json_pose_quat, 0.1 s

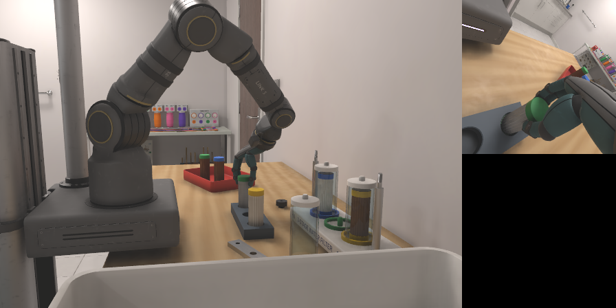R 366 149 94, 0 0 -100, -50 87 0, 29, tips 13 19 104, 20 61 105, 5 60 105. Base. Camera 144 -812 328, 18 97 -16, 98 -19 0
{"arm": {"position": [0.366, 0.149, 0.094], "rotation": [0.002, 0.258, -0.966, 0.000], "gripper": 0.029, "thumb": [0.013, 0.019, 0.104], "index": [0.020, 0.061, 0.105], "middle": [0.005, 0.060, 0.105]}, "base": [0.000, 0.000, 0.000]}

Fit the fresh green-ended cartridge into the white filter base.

{"arm": {"position": [0.366, 0.149, 0.096], "gripper": 0.014, "thumb": [0.015, 0.046, 0.095], "index": [0.018, 0.045, 0.101], "middle": [0.005, 0.046, 0.100]}}
